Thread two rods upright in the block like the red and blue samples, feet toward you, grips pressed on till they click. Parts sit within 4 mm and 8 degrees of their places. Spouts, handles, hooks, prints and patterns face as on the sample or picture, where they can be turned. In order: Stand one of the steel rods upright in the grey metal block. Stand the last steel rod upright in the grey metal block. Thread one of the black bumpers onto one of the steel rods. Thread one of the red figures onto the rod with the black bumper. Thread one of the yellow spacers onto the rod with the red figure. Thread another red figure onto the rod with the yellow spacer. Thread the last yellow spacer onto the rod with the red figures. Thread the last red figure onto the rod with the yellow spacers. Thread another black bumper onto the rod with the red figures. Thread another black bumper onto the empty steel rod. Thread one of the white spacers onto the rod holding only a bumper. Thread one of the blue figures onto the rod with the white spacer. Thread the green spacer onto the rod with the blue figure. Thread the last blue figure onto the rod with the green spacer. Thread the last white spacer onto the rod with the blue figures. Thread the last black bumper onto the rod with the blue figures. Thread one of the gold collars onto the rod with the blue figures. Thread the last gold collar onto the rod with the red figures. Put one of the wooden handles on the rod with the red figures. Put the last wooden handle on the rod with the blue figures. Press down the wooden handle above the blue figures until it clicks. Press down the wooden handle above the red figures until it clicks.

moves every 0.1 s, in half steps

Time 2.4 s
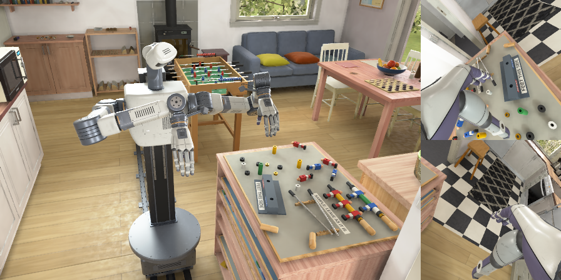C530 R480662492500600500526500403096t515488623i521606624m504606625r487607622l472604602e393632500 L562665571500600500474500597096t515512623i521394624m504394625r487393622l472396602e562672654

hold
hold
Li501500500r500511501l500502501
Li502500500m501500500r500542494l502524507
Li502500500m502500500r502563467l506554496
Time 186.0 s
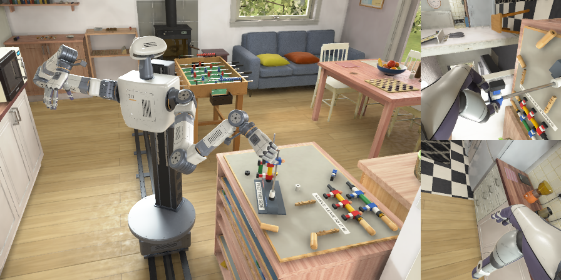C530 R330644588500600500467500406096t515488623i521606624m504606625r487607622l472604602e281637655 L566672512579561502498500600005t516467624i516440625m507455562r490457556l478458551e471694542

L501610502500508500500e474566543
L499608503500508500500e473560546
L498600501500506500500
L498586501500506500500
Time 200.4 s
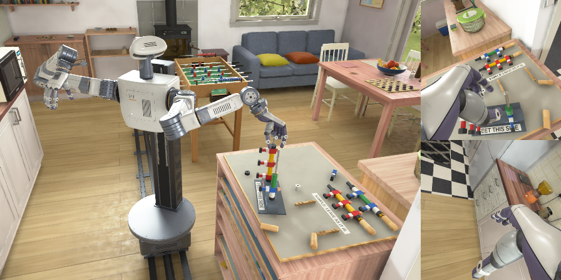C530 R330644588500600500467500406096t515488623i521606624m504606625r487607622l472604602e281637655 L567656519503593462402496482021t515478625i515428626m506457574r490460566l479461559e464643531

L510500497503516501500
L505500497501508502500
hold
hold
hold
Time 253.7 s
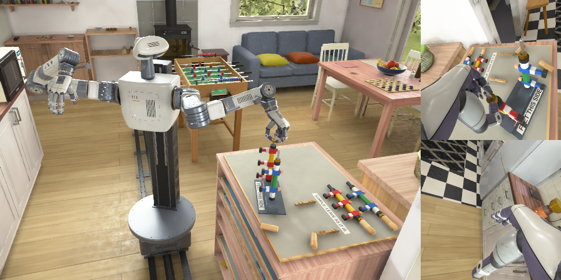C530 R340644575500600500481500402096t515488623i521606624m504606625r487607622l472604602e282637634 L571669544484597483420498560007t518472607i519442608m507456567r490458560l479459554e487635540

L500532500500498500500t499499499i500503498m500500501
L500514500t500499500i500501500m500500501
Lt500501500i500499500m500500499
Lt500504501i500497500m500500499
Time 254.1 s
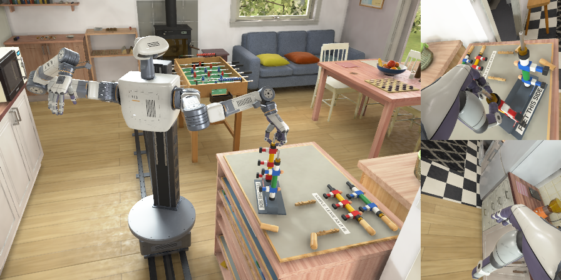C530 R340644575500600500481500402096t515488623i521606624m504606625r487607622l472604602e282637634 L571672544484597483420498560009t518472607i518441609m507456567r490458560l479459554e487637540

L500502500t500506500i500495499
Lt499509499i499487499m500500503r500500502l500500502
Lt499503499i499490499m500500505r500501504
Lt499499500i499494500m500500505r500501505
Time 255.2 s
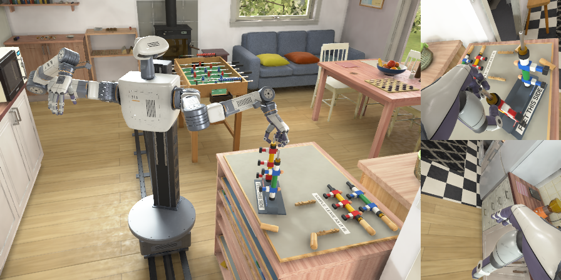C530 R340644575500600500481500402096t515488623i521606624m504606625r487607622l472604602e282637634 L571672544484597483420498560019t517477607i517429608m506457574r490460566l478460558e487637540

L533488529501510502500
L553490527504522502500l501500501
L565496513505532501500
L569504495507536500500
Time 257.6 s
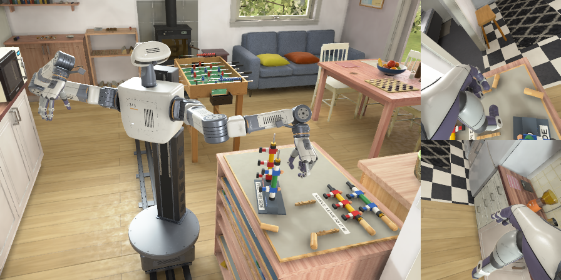C530 R337644560500600500467500406096t515488623i521606624m504606625r487607622l472604602e288637627 L582672493480598500460492591019t517477607i517429608m506457574r490460566l479460559e505634508

hold
hold
hold
hold
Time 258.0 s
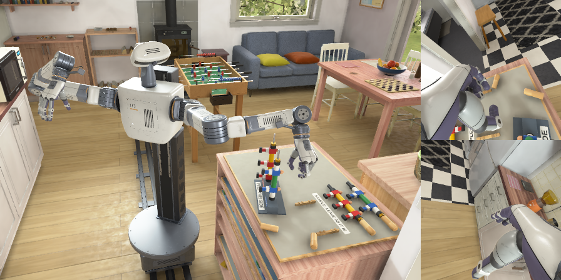C530 R338644559500600500467500406096t515488623i521606624m504606625r487607622l472604602e288637627 L582672492480598500460492591019t517477607i517429608m506457574r490460566l479460559e505634508

hold
hold
hold
Lt501503505i499496507
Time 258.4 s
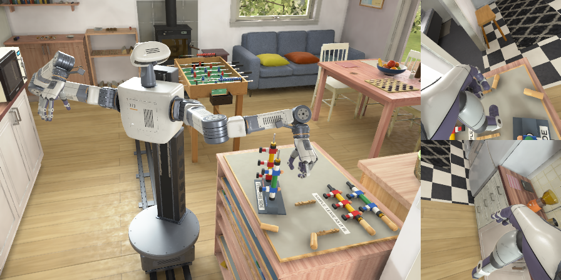C530 R337644559500600500467500406096t515488623i521606624m504606625r487607622l472604602e288637627 L582672492480598500460492591019t517477607i517429608m506457574r490460566l479460559e505634508

Lt501512514i498485515
Lt501524517i498473515
Lt498528510i500475508
Lt498521502
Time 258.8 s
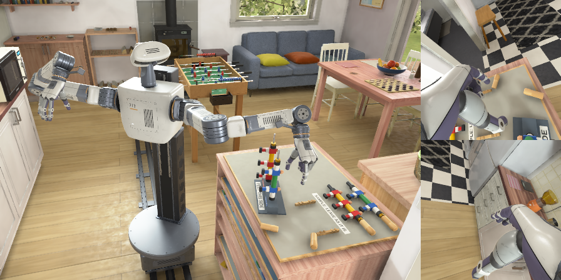C530 R337644559500600500467500406096t515488623i521606624m504606625r487607622l472604602e288637627 L582672492480598500460492591057t518500624i515401625m506457574r490460566l479460559e505634508

Lt498510499i501493499
Lt499505499i500497499
hold
hold
hold
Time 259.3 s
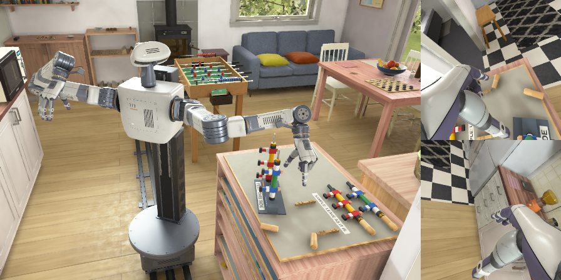C530 R337644559500600500467500406096t515488623i521606624m504606625r487607622l472604602e288637627 L582672492480598500460492591071t515512623i515395624m506457574r490460566l479460559e505634508

L507508492502508499500t500483501i500512501
L512516481503516501500
L511530471503524501500t500486500i500514500
L505544465504530502500t499488500i499512500
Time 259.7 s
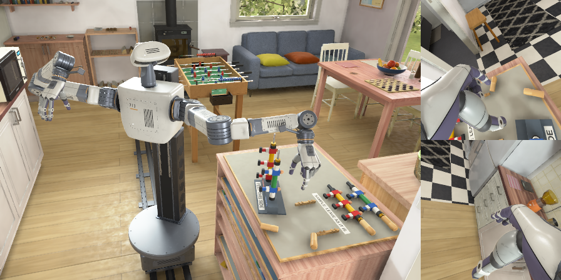C530 R337644559500600500467500406096t515488623i521606624m504606625r487607622l472604602e288637627 L583677488480598505473490596046t516494624i515411625m506457574r490460566l479460559e509635509

L493554460502534503500t499486500i499513500
L479560459503536505500t500492500i500512500
L466566457502536508500t500496500i500505500
L456572456502534508500t500498500i500504500
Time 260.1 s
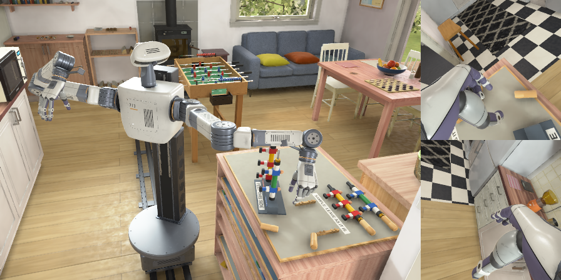C530 R337644559500600500467500406096t515488623i521606624m504606625r487607622l472604602e288637627 L578690479477597513499487599029t515484624i515423625m506457574r490460566l479460559e513642509

L453578458502534508500t500498500
L451582464503534510500i500504500m500500499e499536498
L459582473504532507500t501494499i501508499m500500497r500500497l500500498
L468578481505530504500t500498500i500502500m501500500r500501500l500501500
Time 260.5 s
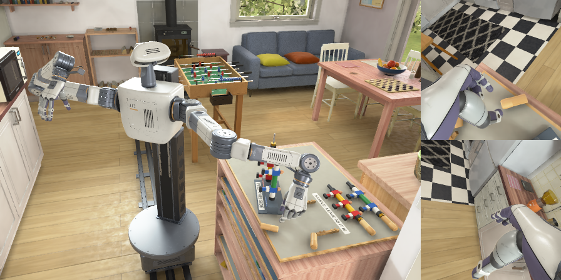C530 R337644559500600500467500406096t515488623i521606624m504606625r487607622l472604602e288637627 L569708473476595522524484596022t515480624i515429625m506457572r490460564l479460558e513650509

L481564490504524502500t500501500i500498500m500500501r500500501
L492546498501516502500m500500502l500500501
L496524500
L498508501500502500500
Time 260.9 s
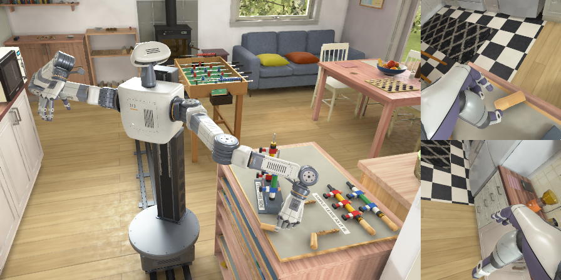C530 R337644559500600500467500406096t515488623i521606624m504606625r487607622l472604602e288637627 L567716472478594525534483593026t515482624i515425625m506457574r490460566l478461559e515657510

hold
L500498500
L500500500
L496512505500502500500
L493524508
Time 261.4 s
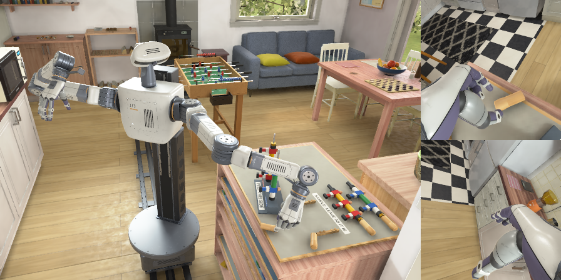C530 R337644559500600500467500406096t515488623i521606624m504606625r487607622l472604602e288637627 L566717472478594525535483592026t515482624i515425625m506457574r490460566l478461559e515657510

L492530509
L493532511
L494528510
L495522507
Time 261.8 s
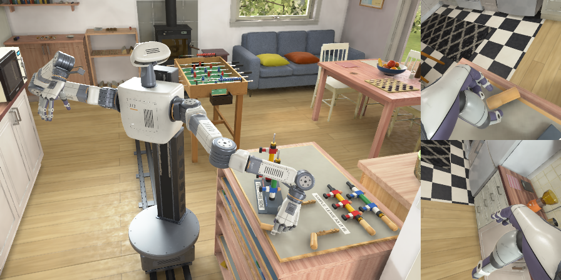C530 R337644559500600500467500406096t515488623i521606624m504606625r487607622l472604602e288637627 L565723475478594525535483592026t515482624i515425625m506457574r490460566l478461559e513661509

L498512504
hold
hold
Lt500494500i500505500
Lt500488500i500511500
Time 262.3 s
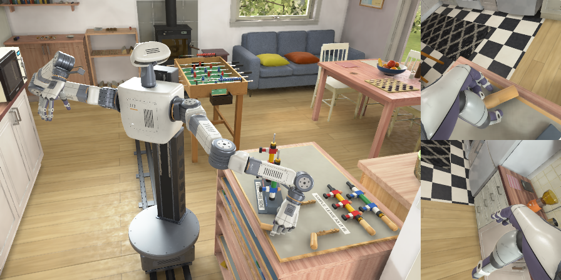C530 R337644559500600500467500406096t515488623i521606624m504606625r487607622l472604602e288637627 L565725475478594525535483592024t515481624i515426625m506457574r490460566l478461559e512662509

Lt500488500i500511500
Lt500490500i500511500
Lt501496499i501506499
Lt502482494i503518493m500500497r500500497l501500498
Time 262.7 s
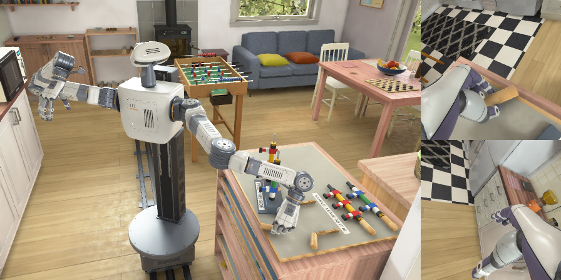C530 R337644559500600500467500406096t515488623i521606624m504606625r487607622l472604602e288637627 L564725475478594525535483592011t515472625i515435626m506457574r490460566l478461559e512662509

Lt504470487i506530486
Lt504467485i506531485m500500497r500500497l501500497
Lt504465485i507533484m500500497r500500497
Lm500500497r500500497l500500498
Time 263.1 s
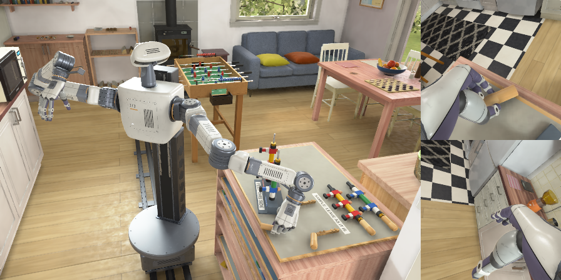C530 R337644559500600500467500406096t515488623i521606624m504606625r487607622l472604602e288637627 L565725475478594525535483592008t515470624i515437625m506457570r490460562l479461556e512662509

Lm500500497r500500497l500500498
Lm500500497r500500497l500499498
hold
L500496500499500498500m500500497r500499497l500499498
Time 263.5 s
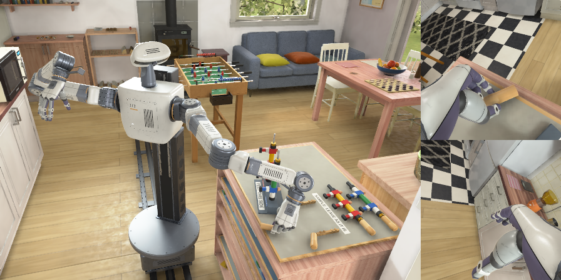C530 R337644559500600500467500406096t515488623i521606624m504606625r487607622l472604602e288637627 L565725475478594526535483592009t515470624i515437625m507456567r490460559l479460554e512662509

L497476499497498495500e485478490
L497450502495494491500m500500497l500499498
L493424511494488482500
L485406522496484472500t503466485m500499498r500499499l500499499
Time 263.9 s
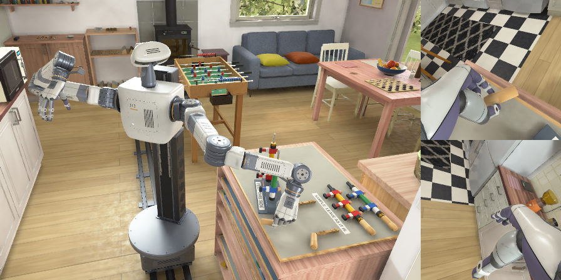C530 R338644559500600500467500406096t515488623i521606624m504606625r487607622l472604602e288637627 L564716476484596522529484594009t515470624i515437625m507456563r490459557l478459551e505655506

L476400535499484466500
L473400541501484465500e399468482
L471404547506484466500r499498500e406472490
L470404552508484465500
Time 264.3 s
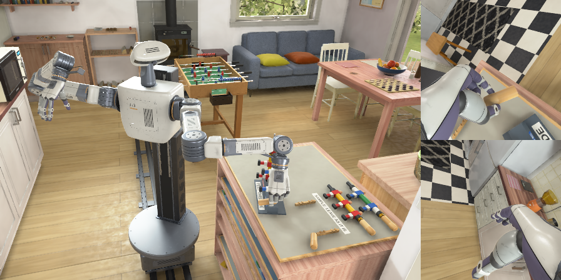C530 R337644559500600500467500406096t515488623i521606624m504606625r487607622l472604602e288636627 L560694484506598521513479597009t515470624i515437625m507455562r490458556l478458551e484648501

L471408554509486467500
L471410554511486466500
L476412558510484464500
L482418561508484465500
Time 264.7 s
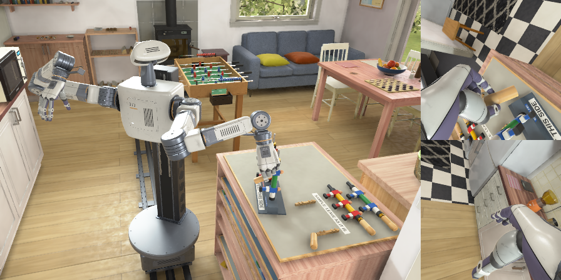C530 R337644559500600500467500406096t515488623i521606624m504606625r487607622l472604602e288636627 L554674496528592528495473596009t515470624i515437625m507455562r490457556l478458551e468648502

L491428561506484466500
L497434559503482466500
L502440559502482467500
L506446559502480467500e479518503
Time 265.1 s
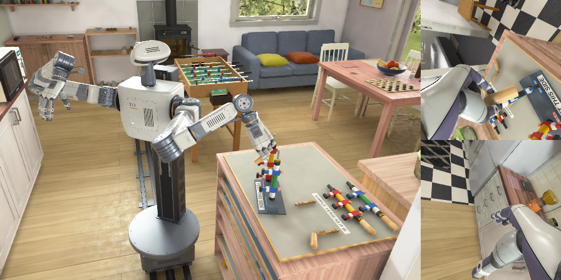C530 R337644559500600500467500406096t515488623i521606624m504606625r487607622l472604602e288636627 L554661508544583533478474594009t515470624i515437625m507455562r490457556l478458551e461651503

L510454557502480467500e497532502
L513460555500480468500e520560498
L519466553500480468500e547580498
L521470552502478467500e564594502
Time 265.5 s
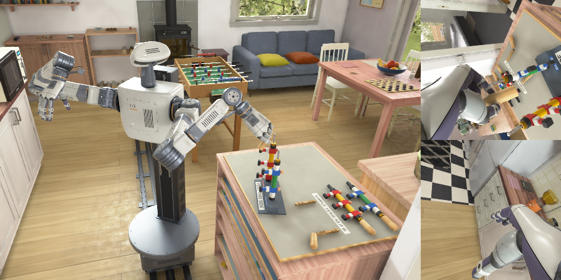C530 R337644559500600500467500406096t515488623i521606624m504606625r487607622l472604602e288637627 L557649522559569542457483589009t515470624i515437625m507455562r490457556l478458551e464662503

L522474550502478467500e563586510
L521478544503480468500e546568512
L520480542505478469500e521554513
L518484536508478470500e506550515
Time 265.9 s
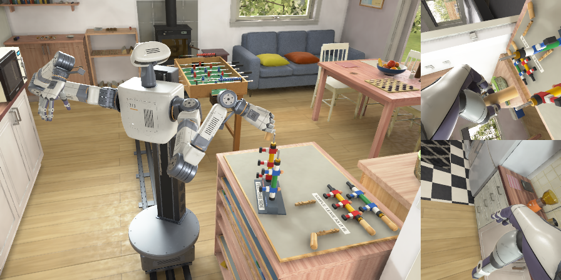C530 R337644559500600500467500406096t515488623i521606624m504606625r487607622l472604602e288637627 L562644532566553553441494580009t515470624i515437625m507455562r490457556l478458551e474677505

L517490529511478471500e509556520
L516496523513478474500
L512500514512482481500
L508500507509488488500
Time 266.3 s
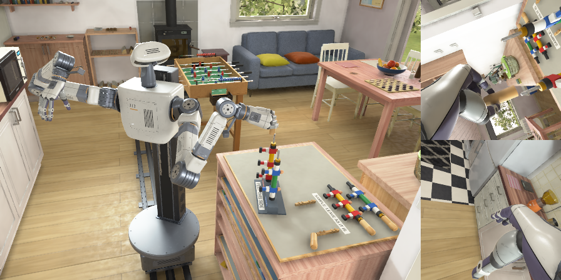C530 R337644559500600500467500406096t515488623i521606624m504606625r487607622l472604602e288637627 L565642538565536567429499570009t515470624i515437625m507455562r490457556l478458551e476689510

hold
hold
L500500500502500499500
hold
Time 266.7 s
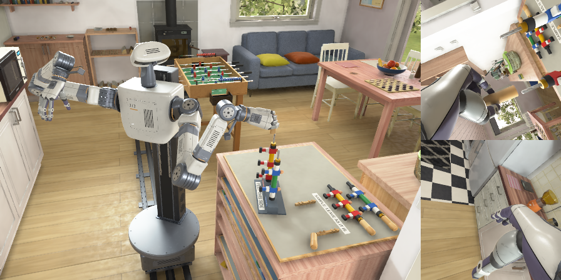C530 R337644559500600500467500406096t515488623i521606624m504606625r487607622l472604602e288637627 L565641538565533569427500568009t515470624i515437625m507455562r490457556l478458551e477691511

L500502500500500500500
L501502502
L508504509498500501500
L515508519497500499500
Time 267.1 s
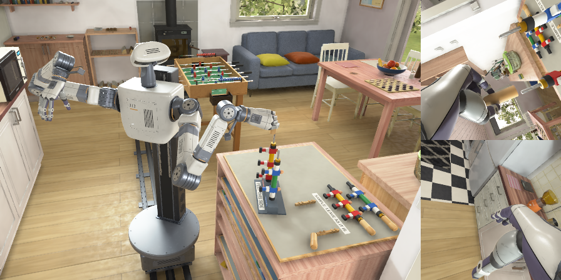C530 R337644559500600500467500406096t515488623i521606624m504606625r487607622l472604602e288637627 L566642539565533569427500568009t515470624i515437625m507455562r490457556l478458551e478691511

L519510521497500499500
L518510520497500499500
L510510510
L502514503500498500500
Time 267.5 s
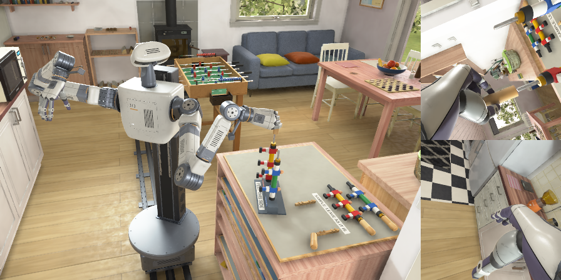C530 R337644559500600500467500406096t515488623i521606624m504606625r487607622l472604602e288637627 L569644543565534568427502568009t515470624i515437625m507455562r490457556l478458551e480692511

L500514500
L500514500
hold
hold
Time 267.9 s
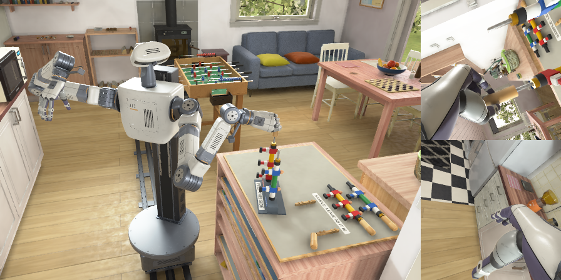C530 R337644559500600500467500406096t515488623i521606624m504606625r487607622l472604602e288637627 L569647543564534569426501568009t515470624i515437625m507455562r490457556l478458551e479694512

hold
hold
hold
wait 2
L500510500500498500500
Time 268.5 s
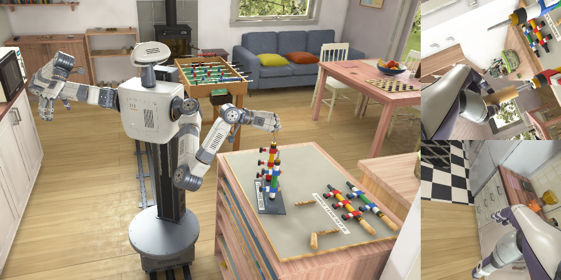C530 R337644559500600500467500406096t515488623i521606624m504606625r487607622l472604602e288637627 L569647543564534569426501568009t515470624i515437625m507455562r490457556l478458551e479694512

L500520500500496500500
L500524500
L500524500500498500500
L500522500500496500500
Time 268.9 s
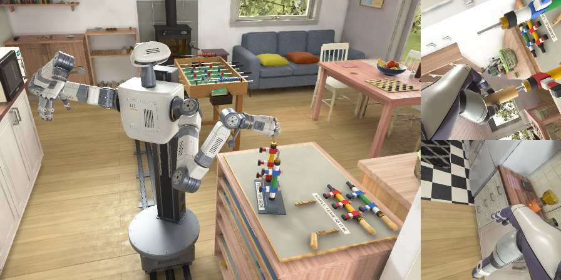C530 R337644559500600500467500406096t515488623i521606624m504606625r487607622l472604602e288637627 L569652543562534571425501566009t515470624i515437625m507455562r490457556l478458551e477698515

L500520500t504473490i505526490
L502512499t501491498i501509498
Lt500501500i500499500
L500500500t500503500i500497500
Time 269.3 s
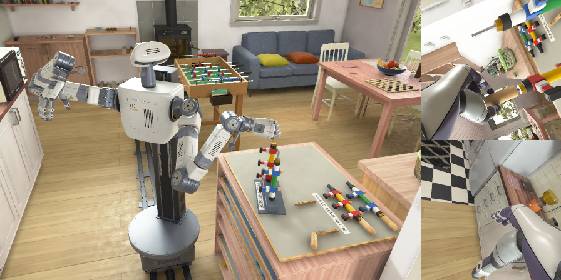C530 R337644559500600500467500406096t515488623i521606624m504606625r487607622l472604602e288637627 L569654543562534571424501565012t515472624i515435625m507455562r490457556l478458551e476701516

Lt500505500i500496500
Lt500510500i500491500m500501505r500502503l501502502
Lt500508500i500493500m500501506r500501503l500501503
Lt500504500i500496500m500500506r500502506l501502505
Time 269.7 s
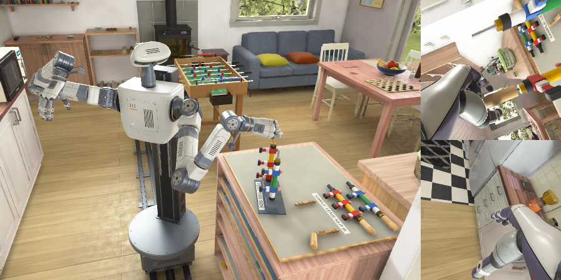C530 R337644559500600500467500406096t515488623i521606624m504606625r487607622l472604602e288637627 L569654543562534571424501565024t515481624i515426625m507456567r490458559l478459554e476700516

Lm500500506r500501503l500501503
Lm500500506r500500502
Lr500500502l500500502
Lt500499500
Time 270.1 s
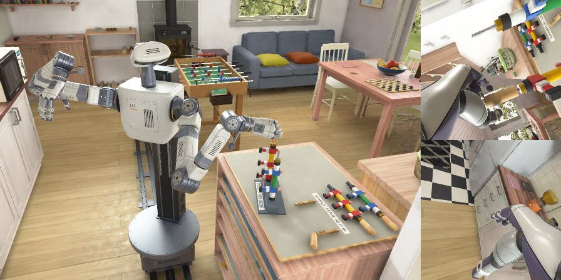C530 R337644559500600500467500406096t515488623i521606624m504606625r487607622l472604602e288637627 L569654543562534571424501565024t515481624i515426625m507456574r490459563l478461557e476700516

Lr500500502
Lr500500502l501500502
hold
L498500497e502504503
L485496481498498501500r500501501e510514510
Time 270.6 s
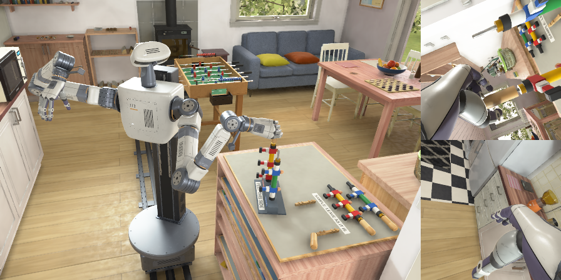C530 R337644559500600500467500406096t515488623i521606624m504606625r487607622l472604602e288637627 L569654542562534571424501565024t515480624i515426625m507456574r490459565l479461559e476701517

L468492461495498503500t500502500i500499500e510514510
L452490437490494503500e509510508
L442492420485490506500e494496497
L449500407479488508500e491488492
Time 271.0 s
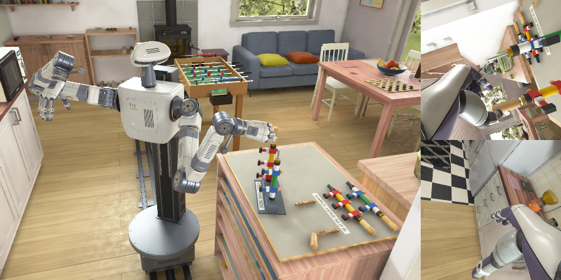C530 R337644559500600500467500406096t515488623i521606624m504606625r487607622l472604602e288637627 L558653528557542571421504561026t515482624i515425625m507456574r490460566l479461559e477702518

L463512399475484505500e491484489
L485528398471482503500e494486490
L501540398471482503500e498486489
L519550406471486503500
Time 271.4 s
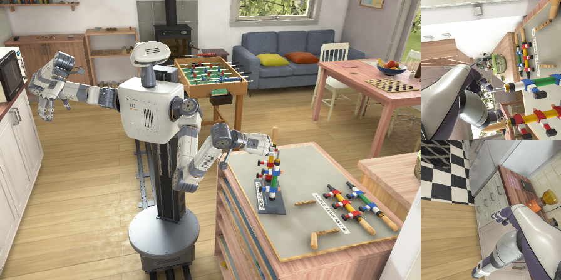C530 R337644559500600500467500406096t515488623i521606624m504606625r487607622l472604602e288637627 L555660506547557568413513548026t515482624i515425625m507456574r490460566l479461559e476699516

L534558411474488503500
L542562420477492504500
L548566424477494504500
L552568426477496504500
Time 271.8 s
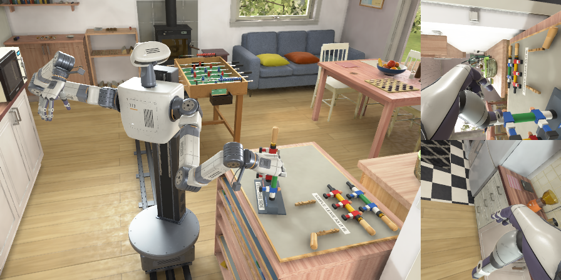C530 R337644559500600500467500406096t515488623i521606624m504606625r487607622l472604602e288637627 L563672491541567561410518541026t515482624i515425625m507456574r490460566l479461559e480697514

L553568428478496506500e539490496
L555568431480498505500e545490497
L559568434480498505500
L558570436480498505500
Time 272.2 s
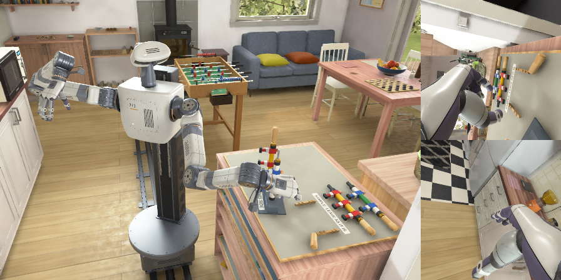C530 R337644559500600500467500406096t515488623i521606624m504606625r487607622l472604602e288637627 L576689473536578551408520534026t515482624i515425625m507456574r490460566l479461559e488694513

L558570436481500504500
L560570435481500504500
L559570438480500505500
L560574444477500504500
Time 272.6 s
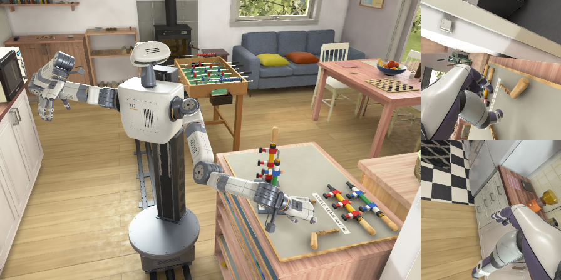C530 R337644559500600500467500406096t515488623i521606624m504606625r487607622l472604602e288637627 L588704460533585541407521531026t515482624i515425625m507456574r490460566l479461559e499688512

L554570453477498504500
L541558467480498502500
L527540482484498500500
L512522493
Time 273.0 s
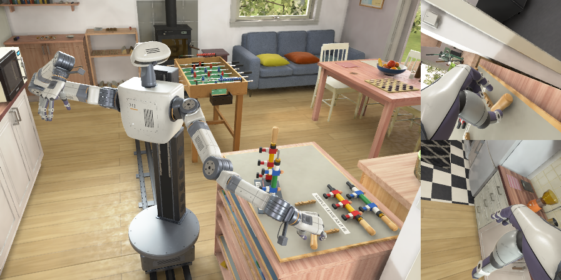C530 R337644559500600500467500406096t515488623i521606624m504606625r487607622l472604602e288637627 L595715454531590532406523526026t515482624i515425625m507456574r490460566l479461559e509682513

L503506498496502500500
hold
hold
L507512505
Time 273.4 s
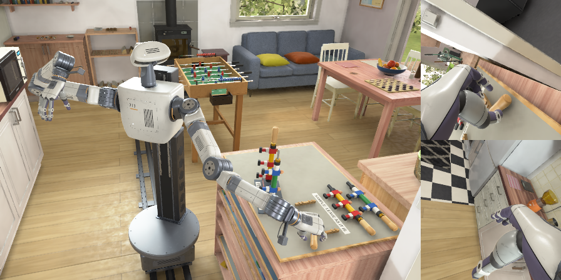C530 R337644559500600500467500406096t515488623i521606624m504606625r487607622l472604602e288637627 L596716453531590530406523526026t515482624i515425625m507456574r490460566l479461559e509683513

L513524511
L514532513
L513532511
L510526510
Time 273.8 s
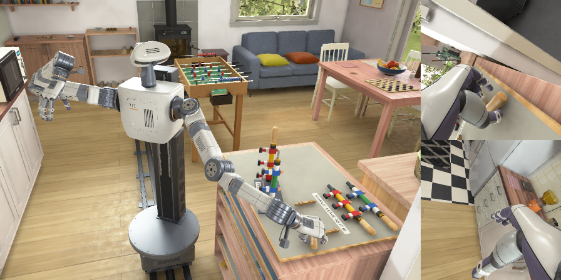C530 R337644559500600500467500406096t515488623i521606624m504606625r487607622l472604602e288637627 L598722456531590530406523526026t515482624i515425625m507456574r490460566l479461559e511685515

L508520509
L505512504
hold
Lt501500500
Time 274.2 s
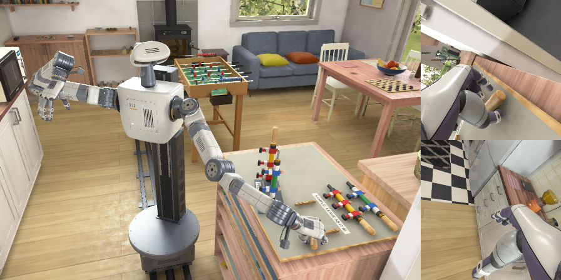C530 R337644559500600500467500406096t515488623i521606624m504606625r487607622l472604602e288637627 L599724457531590529406523526026t514482624i515425625m507456574r490460566l479461559e512686516

Lt501494500i500506500
Lt500488500i500512500
Lt501488500i501512500
Lt500489500i500506500
